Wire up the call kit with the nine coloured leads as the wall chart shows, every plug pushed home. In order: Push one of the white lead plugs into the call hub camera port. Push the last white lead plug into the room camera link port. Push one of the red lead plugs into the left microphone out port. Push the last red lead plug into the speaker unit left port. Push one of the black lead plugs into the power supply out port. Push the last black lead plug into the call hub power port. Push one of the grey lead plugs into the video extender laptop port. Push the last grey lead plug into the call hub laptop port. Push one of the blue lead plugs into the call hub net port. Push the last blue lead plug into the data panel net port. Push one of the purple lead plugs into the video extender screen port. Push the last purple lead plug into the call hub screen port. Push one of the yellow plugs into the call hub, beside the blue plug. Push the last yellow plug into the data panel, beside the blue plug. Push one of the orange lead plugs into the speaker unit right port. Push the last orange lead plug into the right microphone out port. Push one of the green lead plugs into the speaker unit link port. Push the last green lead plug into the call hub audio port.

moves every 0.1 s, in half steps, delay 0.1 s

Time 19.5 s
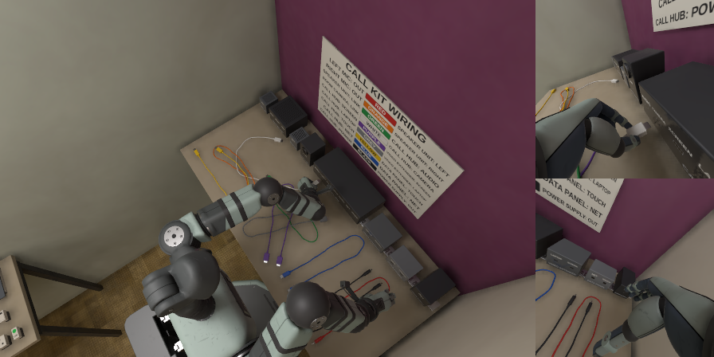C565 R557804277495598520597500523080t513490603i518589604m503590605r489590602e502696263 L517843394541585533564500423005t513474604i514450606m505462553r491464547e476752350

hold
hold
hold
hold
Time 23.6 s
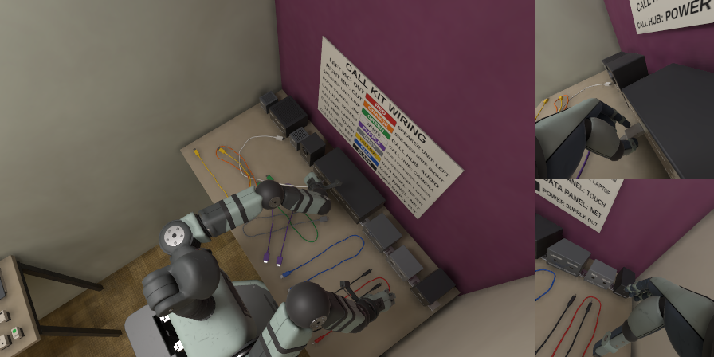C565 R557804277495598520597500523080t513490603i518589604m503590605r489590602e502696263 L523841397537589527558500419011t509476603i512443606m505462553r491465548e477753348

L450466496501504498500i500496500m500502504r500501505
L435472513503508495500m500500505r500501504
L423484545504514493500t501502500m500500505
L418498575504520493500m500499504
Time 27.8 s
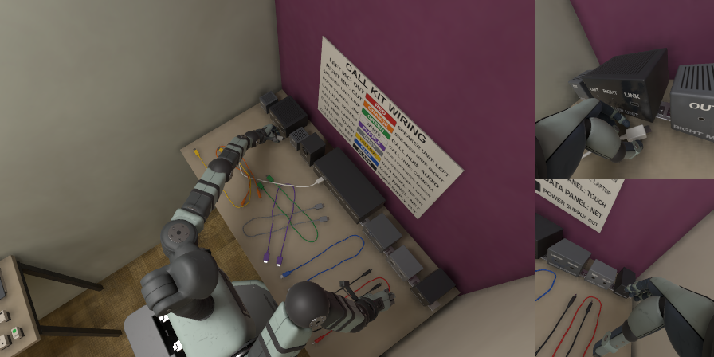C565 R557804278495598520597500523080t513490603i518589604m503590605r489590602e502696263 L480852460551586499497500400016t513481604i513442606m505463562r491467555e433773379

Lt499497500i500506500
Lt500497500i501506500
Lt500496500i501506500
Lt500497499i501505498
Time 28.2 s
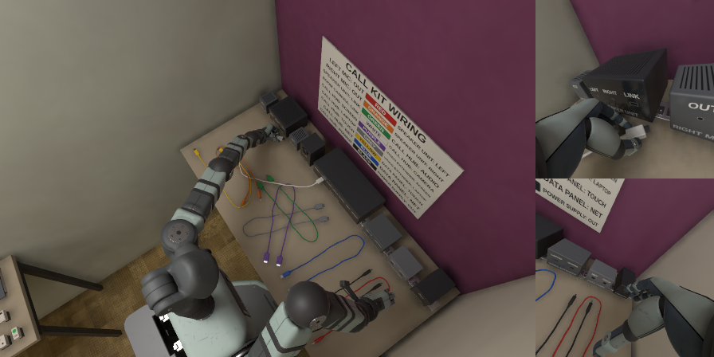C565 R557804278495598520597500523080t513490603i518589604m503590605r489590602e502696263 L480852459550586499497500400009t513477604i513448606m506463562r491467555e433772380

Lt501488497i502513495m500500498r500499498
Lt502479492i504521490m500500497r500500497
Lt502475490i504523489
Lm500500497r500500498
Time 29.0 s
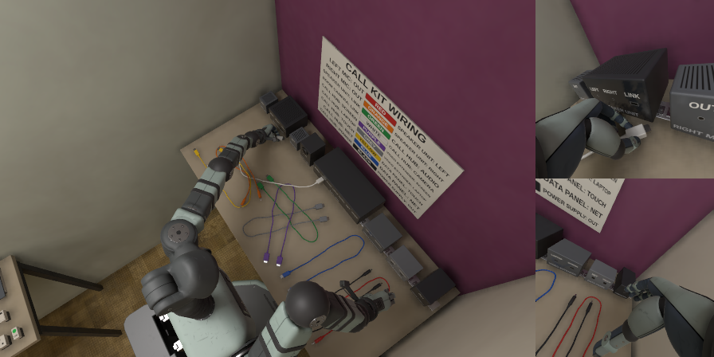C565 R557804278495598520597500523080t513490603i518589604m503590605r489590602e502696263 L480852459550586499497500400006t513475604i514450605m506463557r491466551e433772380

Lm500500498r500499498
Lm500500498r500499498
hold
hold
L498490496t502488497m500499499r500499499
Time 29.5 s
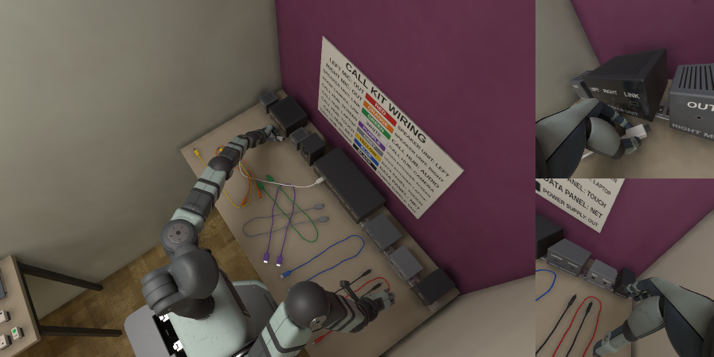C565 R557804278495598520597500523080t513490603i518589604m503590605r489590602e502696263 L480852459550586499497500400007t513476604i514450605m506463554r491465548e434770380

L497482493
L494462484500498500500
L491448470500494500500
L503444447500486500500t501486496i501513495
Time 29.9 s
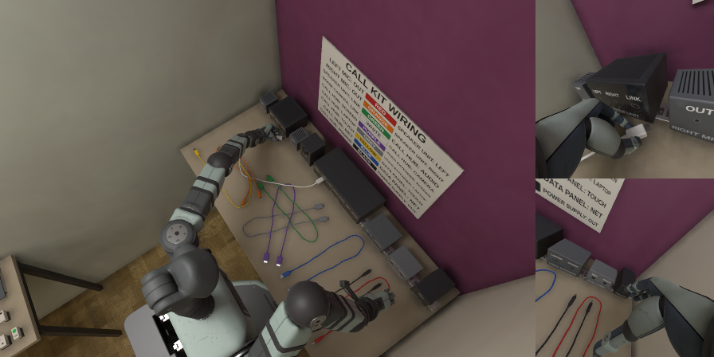C565 R557804278495598520597500523080t513490603i518589604m503590605r489590602e502696263 L479848458551586499498500400007t514476604i514450605m506462553r491464547e434763382

L520450425499478502500t501485496i501514495
L537466402499474502500t502482494i503517493
L544484388499472502500t502479492i504520491
L536494385499470502500t502477491i504523489e557464468
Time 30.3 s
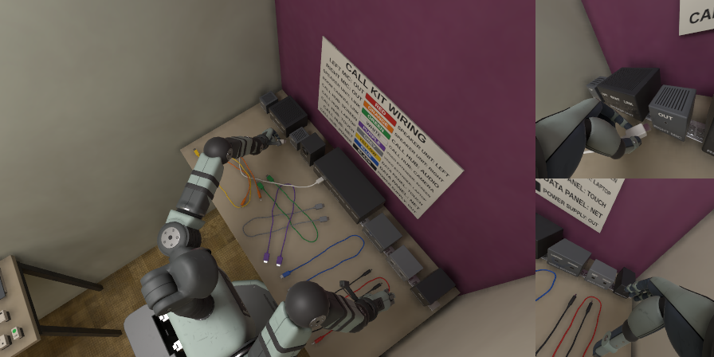C565 R557804278496598520597500523080t513490603i518589604m503590605r489590602e502696262 L483839444550586506512500401007t514475604i514450605m506462553r491464547e439740381

L521498387499468502500t503475490i503525487
L504500398500460500500t503474489i505526487
L492500414500450500500
L494506439500454500500
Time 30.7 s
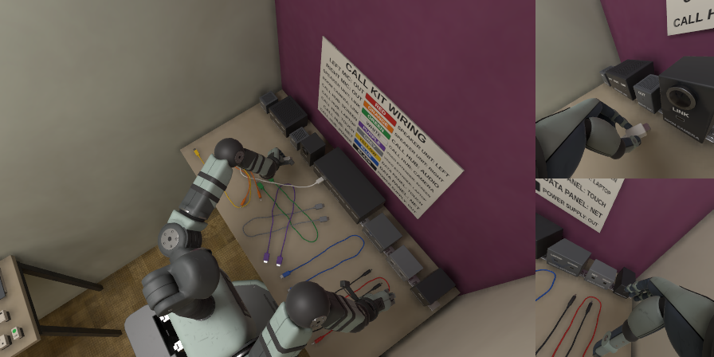C565 R557804278495598520597500523080t513490603i518589604m503590605r489590602e502696263 L488838421547587518536500407006t514475604i513450605m506462553r491464547e449734375

L504514464502464501500
L517520489502478501500t502477490i505524488
L524522506500490500500t501485495i503516494m500500499r500499499
L520514510t501489497i502512496
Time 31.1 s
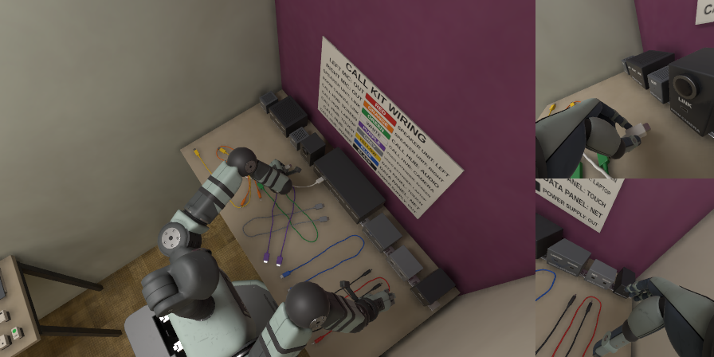C565 R557804277495598520597500523080t513490603i518589604m503590605r489590602e502696263 L488840413540587530559501420006t514475604i513450605m506462553r491464547e458741370

L512506508
L505500503
hold
hold
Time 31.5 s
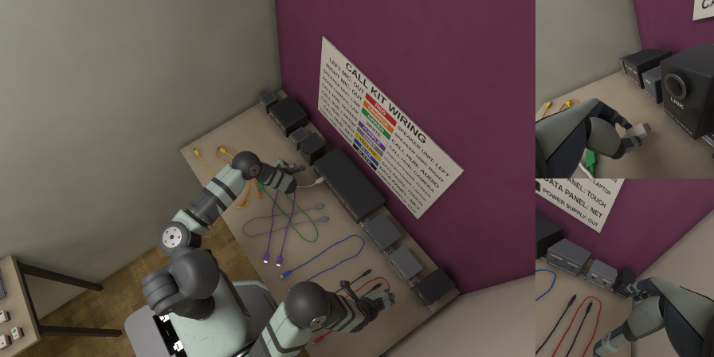C565 R557804278495598520597500523080t513490603i518589604m503590605r489590602e502696263 L492842415540587530561500420007t514476604i513450605m506462552r491463546e460744368

hold
hold
L498500499
L499500502
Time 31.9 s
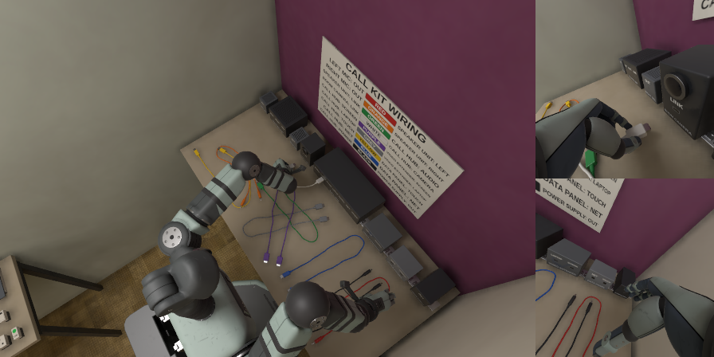C565 R557804278495598520597500523080t513490603i518589604m503590605r489590602e502696263 L492842415540587530560500420007t514476604i513450605m506462552r491463546e460744368

hold
hold
hold
L507498504499496502500
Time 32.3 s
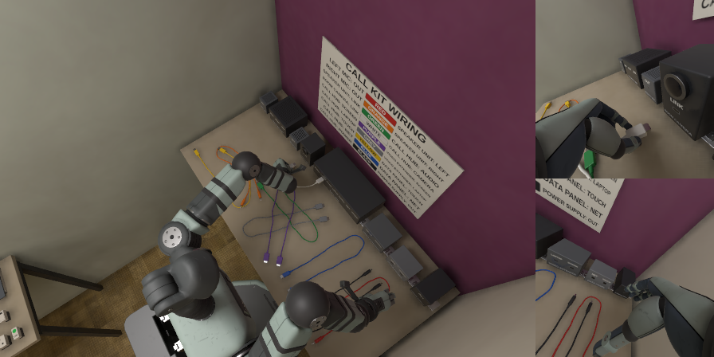C565 R557804278495598520597500523080t513490603i518589604m503590605r489590602e502696263 L492843416540587530560500420007t514476604i513450605m506462552r491463546e460744368

L518498512499490502500
L529498518499486502500
L532498523499486502500
L529498518
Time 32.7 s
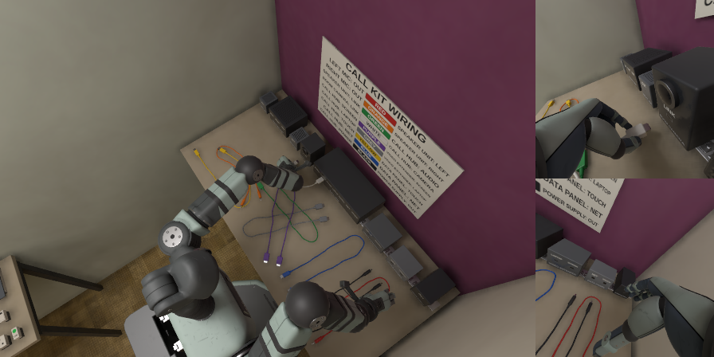C565 R557804278495598520597500523080t513490603i518589604m503590605r489590602e502696263 L497843419536588532567500425007t514476604i513450605m506462552r491463546e463747366

L520496510502496501500
L508496505t500488496
L502498501500500500500
hold
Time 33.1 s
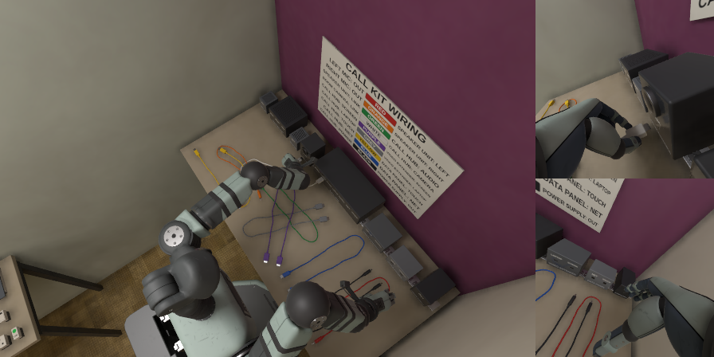C565 R557804277495598520597500523080t513490603i518589604m503590605r489590602e502696263 L500843422534588534569501427007t514476604i513450605m506462552r491463546e466752364

hold
hold
hold
hold
hold
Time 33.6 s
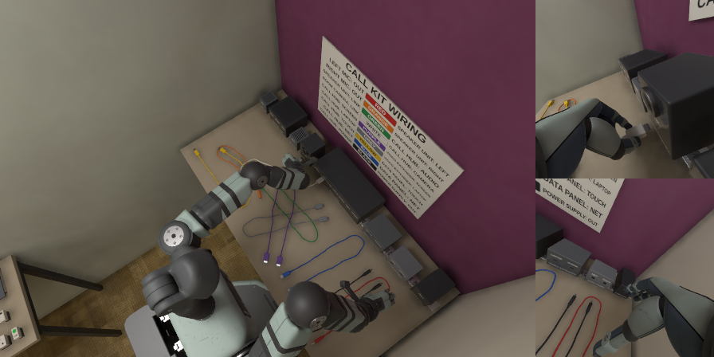C565 R557804278495598520597500523080t513490603i518589604m503590605r489590602e502696263 L501843422535588533568501427007t513476604i513450605m506462552r491463546e466752364

L499498497504500493500
L501498498509500487500
L504498500509500487500
L506498502508500488500
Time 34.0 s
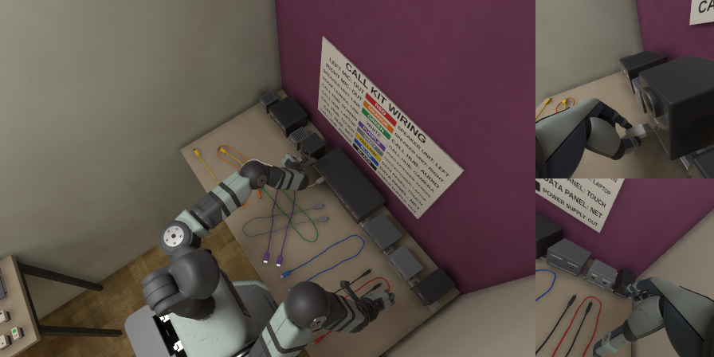C565 R557804278495598520597500523080t513490603i518589604m503590605r489590602e502696263 L501843422539585536569500427007t513476604i513450605m506462552r491463546e465752364

L508500503
L508498505502500497500
L508498505
L508498503
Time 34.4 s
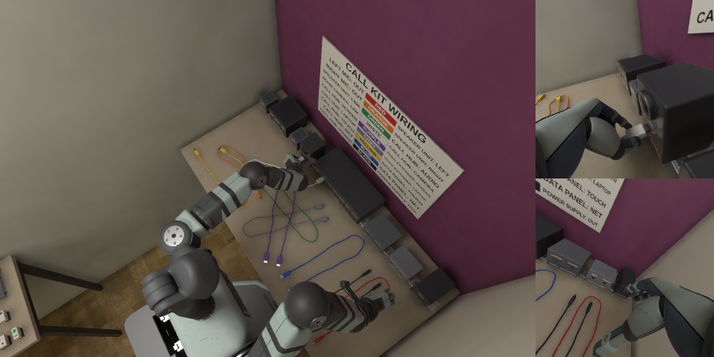C565 R557804278495598520597500523080t513490603i518589604m503590605r489590602e502696263 L503843423543581539568499427007t513476604i513450605m506462552r491463546e465753364

L508496503t503485496i503515494
Lt504483495i503518493
L504498500t505481493i503520491
Lt506479492i504521490
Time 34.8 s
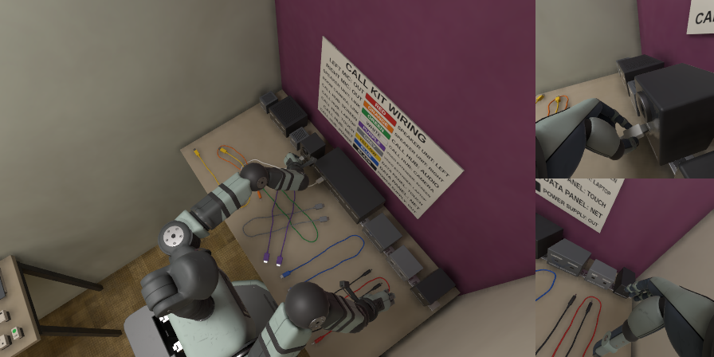C565 R557804277495598520597500523080t513490603i518589604m503590605r489590602e502696263 L504843424543581539569498427004t510473603i513452605m506462552r491463546e465754364

Lt507478491i505523488
Lt507477491i503525487
hold
Lt508476490i505524488
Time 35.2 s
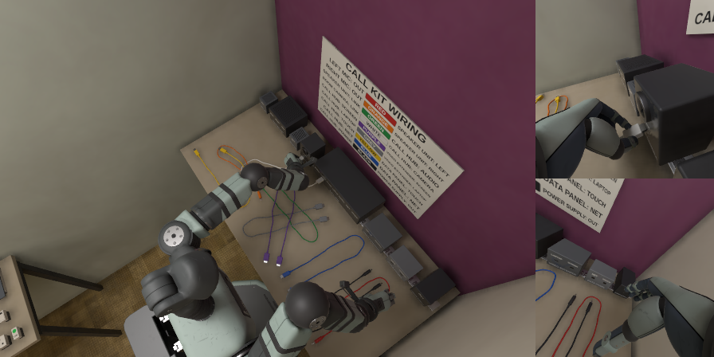C565 R557804277495598520597500523080t513490603i518589604m503590605r489590602e502696263 L504843424543581539569498427003t510473603i513452605m506462552r491463546e466754363

L501498498
L496496495
L492496490
L485498486
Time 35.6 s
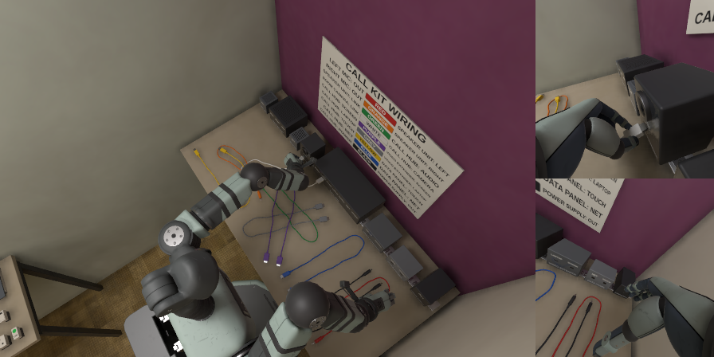C565 R557804277495598520597500523080t513490603i518589604m503590605r489590602e502696263 L504843424544581539568498427004t511473604i513451605m506462552r491463546e465753364

L483498486t505481493i504519492
L487496491t502489497i502511496
L492498495i502511496
Lt500489497
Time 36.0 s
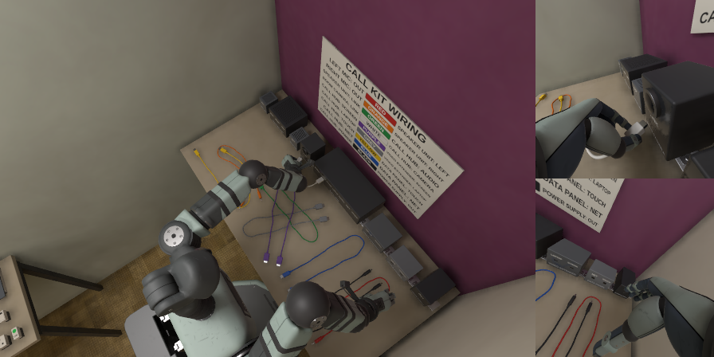C565 R557804277495598520597500523080t513490603i518589604m503590605r489590602e502696263 L501843422544581539568498427006t516475604i513451605m506462552r491463546e464751365

hold
hold
L500498500497508505500
L499498502492516509500t499488496
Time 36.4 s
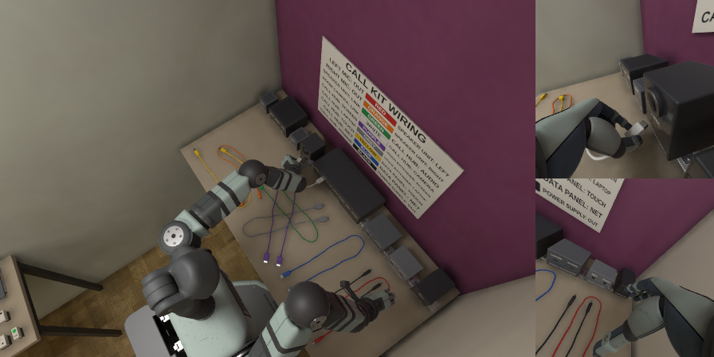C565 R557804278495598520597500523080t513490603i518589604m503590605r489590602e502696263 L501843422544581539568498427007t516476604i513450606m506462552r491463546e464751365

L497498505490522512500
L498500506489524514500
L501500506489524514500
L503498507490522512500
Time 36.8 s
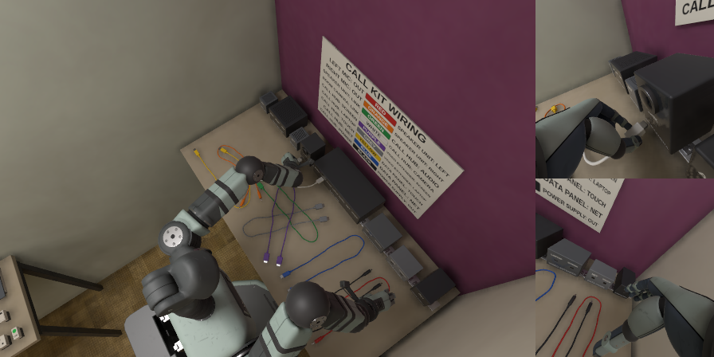C565 R557804278495598520597500523080t513490603i518589604m503590605r489590602e502696263 L501843422541587527557498418007t515476604i513450606m506462552r491463546e462748367

L507498507493516507500
L510498507
L511498505
L509498504
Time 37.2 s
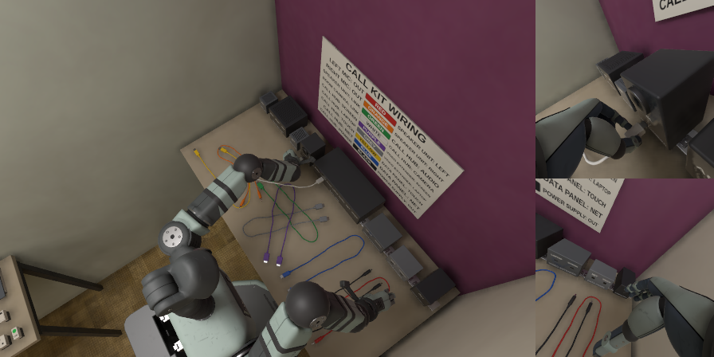C565 R557804278495598520597500523080t513490603i518589604m503590605r489590602e502696263 L503844424538591517547497412007t515476604i513450606m506462552r491463546e461747368

L506498502
Lt501485495i503514494
L504498500t502482494i503517493
Lt502479493i503520492
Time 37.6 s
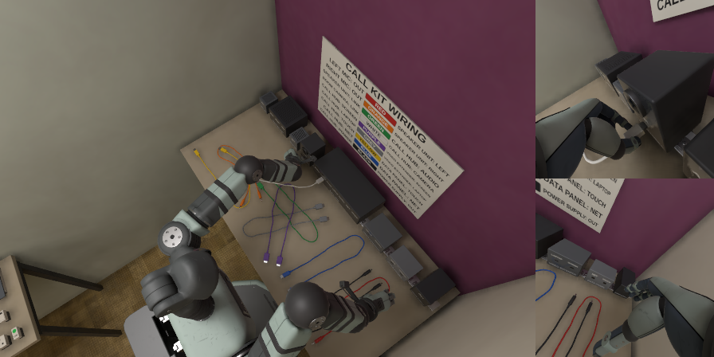C565 R557804277496598520597500523080t513490603i518589604m503590605r489590602e502696263 L504844425538591517547497412007t513476604i513450605m506462552r491463546e462748367

Lt503477491i504522490
Lt504475490i505524488
Lt504474489i503527486
Li506526487
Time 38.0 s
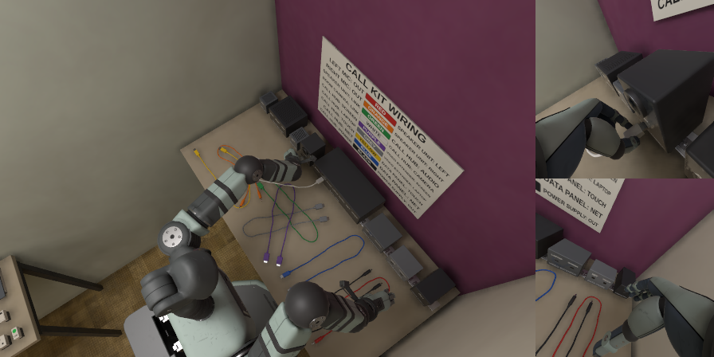C565 R557804278496598520597500523080t513490603i518589604m503590605r489590602e502696263 L503844425538591517547497412006t512475604i513450605m506462552r491463546e462748367

L504496498t505474489i505526487
L500496496
L495494490
L485496483
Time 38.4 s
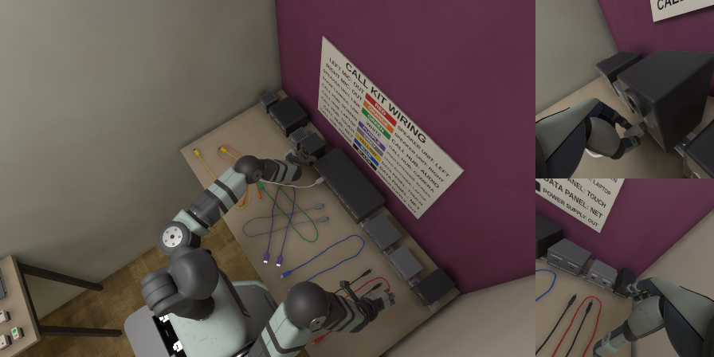C565 R557804278495598520597500523080t513490603i518589604m503590605r489590602e502696263 L503844425538591517547497412006t513475604i513450605m506462552r491463546e462748367

L476496482t503479492i504522490
L478496486t502487496i502514495
L487496491t502489497i502512496
hold
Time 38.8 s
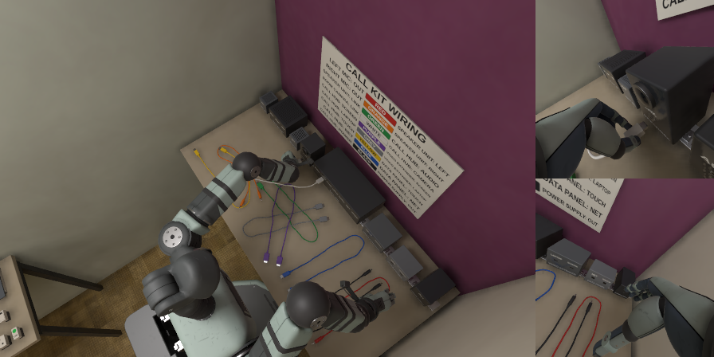C565 R557804277495598520597500523080t513490603i518589604m503590605r489590602e502696263 L500843422538591518547497412006t513475604i513450606m506462552r491463546e460745369

hold
L499498497
hold
hold
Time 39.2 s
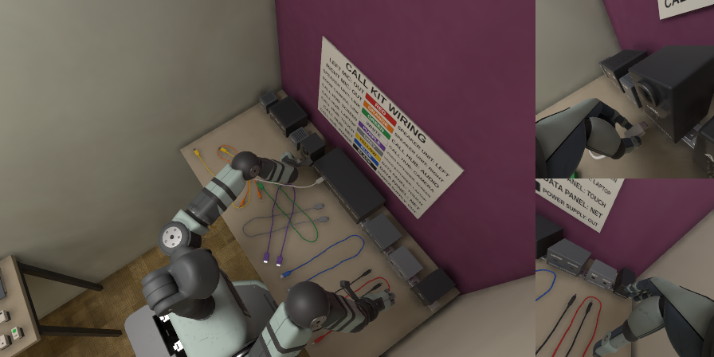C565 R557804278495598520597500523080t513490603i518589604m503590605r489590602e502696263 L500844421538591517547497412007t514476604i514450606m506462552r491463546e460744369

L503496499497492505500
L509494501495484508500
L513492501495480511500
L514490504494480513500
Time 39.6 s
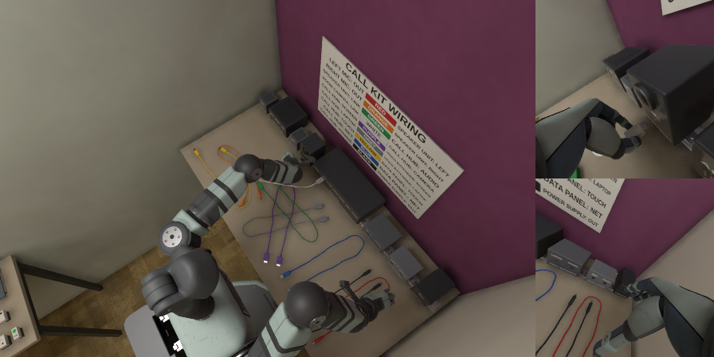C565 R557804278496598520597500523080t513490603i518589604m503590605r489590602e502696263 L501843422533593518554497416007t514476604i514450606m506462552r491463546e462746367

L514492504495486508500
L514496504
L511496505
L507498504
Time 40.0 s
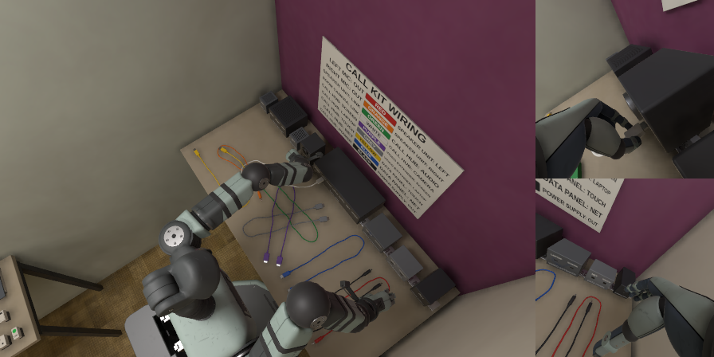C565 R557804277495598520597500523080t513490603i518589604m503590605r489590602e502696263 L504842423527595517561497421007t514476604i514450606m506462552r491463546e467752363

L506496502
L504498500t503485495i502515494
Lt504482494i503518493
Lt504480493i504520491
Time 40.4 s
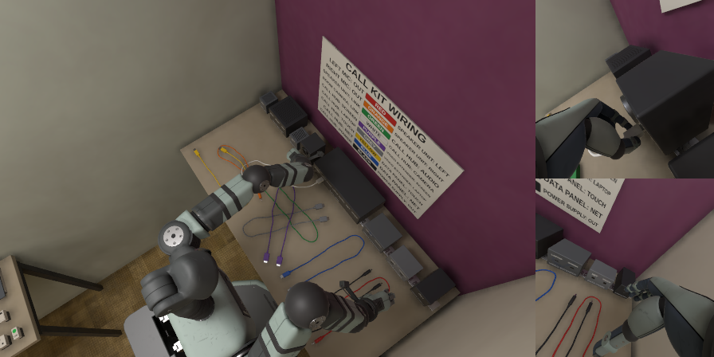C565 R557804277496598520597500523080t513490603i518589604m503590605r489590602e502696263 L505842424527595517561497421007t513475604i513450606m506462552r491463546e467754362

Lt504478491i504523489
Lt504475490i503525487
Lt505474489i506526487
L503496499t505470486i506530483
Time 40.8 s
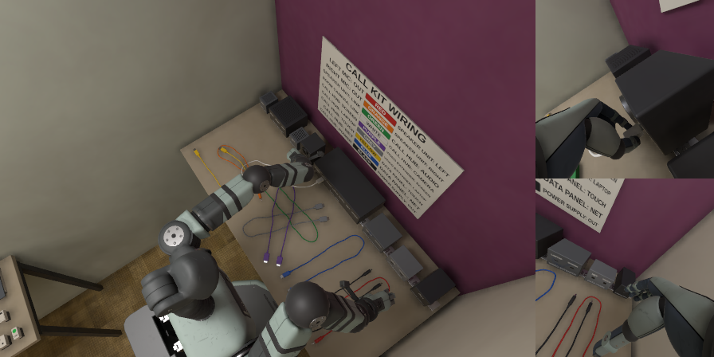C565 R557804278495598520597500523080t513490603i518589604m503590605r489590602e502696263 L505842424527595517561497421006t513475604i513450605m506462552r491463546e467754361

L507496500t506469485i507531482
L512498500
L515498503
L518496502501500498500
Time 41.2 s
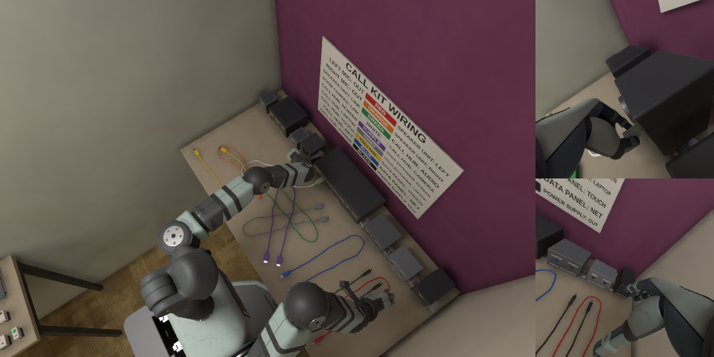C565 R556804277496598520597500523080t513490603i518589604m503590605r489590602e502696263 L505842424526595518561498421005t512474604i513450605m506462552r491463546e468755361

L521496504
L524498504
L525498502
L525500502t508471486i507533481
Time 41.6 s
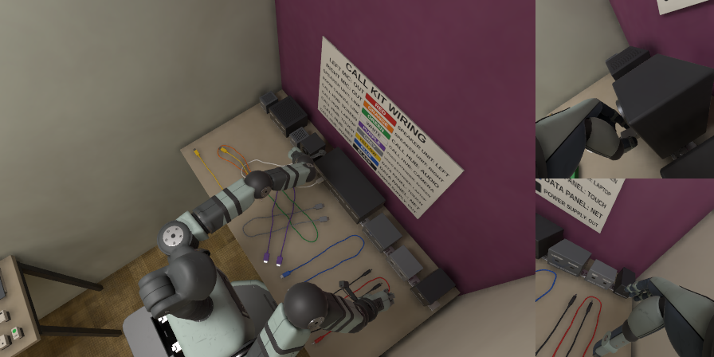C565 R556803277496598520597500523080t513490603i518589604m503590605r489590602e502696263 L506842425525595518562498422004t508473603i513449606m506462552r491463546e469758359

hold
hold
hold
hold
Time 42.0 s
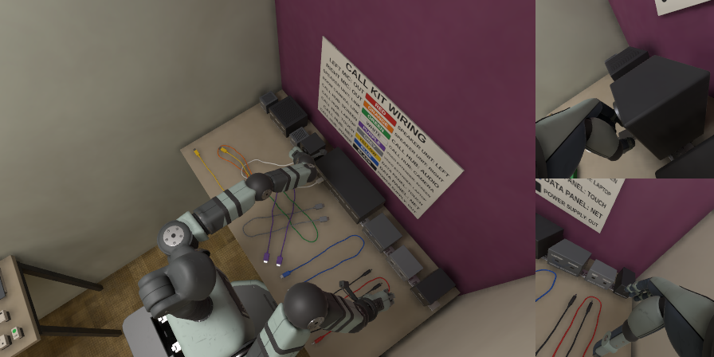C565 R556804278496598520597500523080t513490603i518589604m503590605r489590602e502696263 L507842426525595518562498422003t505471602i513449606m506462552r491463546e469760358

hold
hold
hold
hold
L519500496
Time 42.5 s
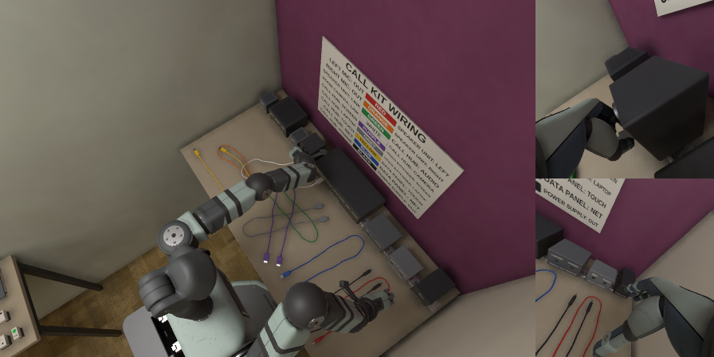C565 R556804278496598520597500523080t513490603i518589604m503590605r489590602e502696263 L507842426525595518562498422003t504471602i513448606m506462552r491463546e469760358

hold
L518498495
L519500493
L518500495
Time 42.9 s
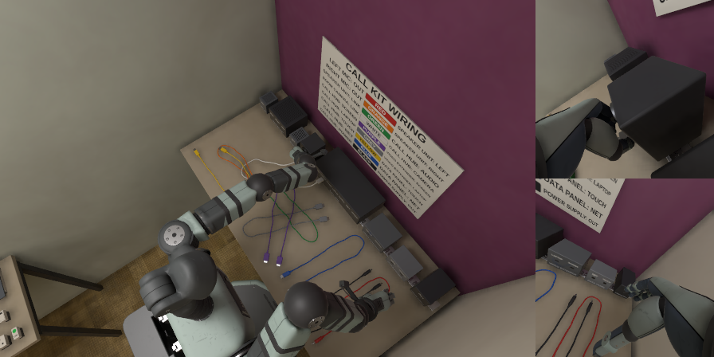C565 R556804278496598520597500523080t513490603i518589604m503590605r489590602e502696263 L508842426525595518562498422003t505471602i513448606m506462552r491463546e470761357

L518500498
hold
hold
L518498498
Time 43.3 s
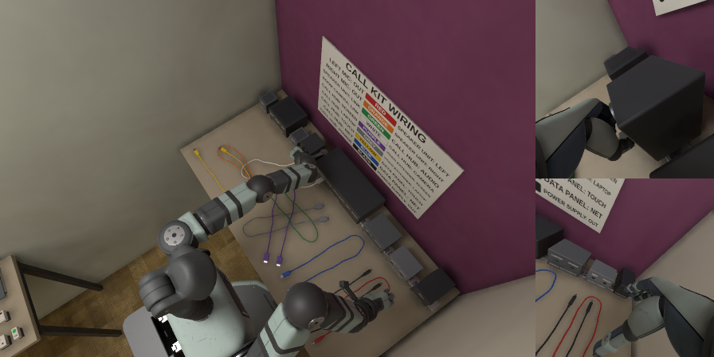C565 R556803277496598520597500523080t513490603i518589604m503590605r489590602e502696263 L508842426525595518563498422003t505471602i513448606m506462552r491463546e470763357

L518496498
hold
L518498498
hold
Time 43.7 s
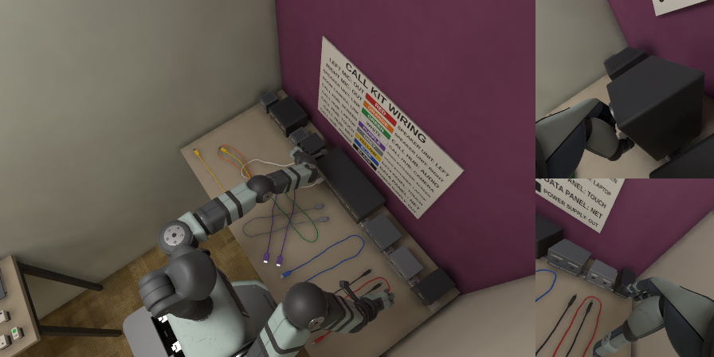C565 R556804278496598520597500523080t513490603i518589604m503590605r489590602e502696263 L508842426525595518563498422003t505471602i513448606m506462552r491463546e470763357

hold
hold
Ri499500500m500493500r500498500
Ri497500500m500474495r500479500
Ri496500500m501455478r501453487
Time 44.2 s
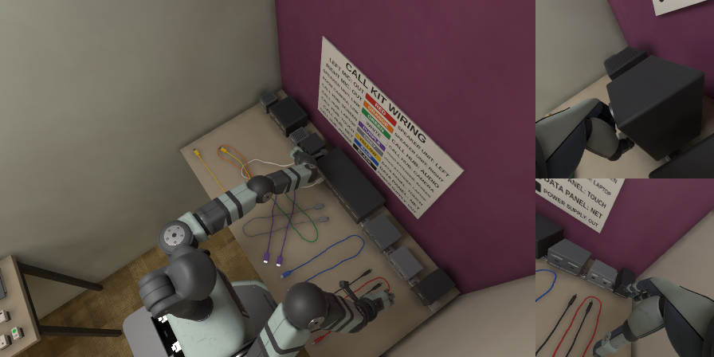C565 R556804277496598520597500523080t513490603i517589604m503586605r489588602e502696263 L508842426525595518563498422003t504471602i513448606m506462552r491463546e470763357

Ri496500500m502456461r502450465
Rm501474463r502466454
Rm500491478r501489468
Rm501498492r501498485
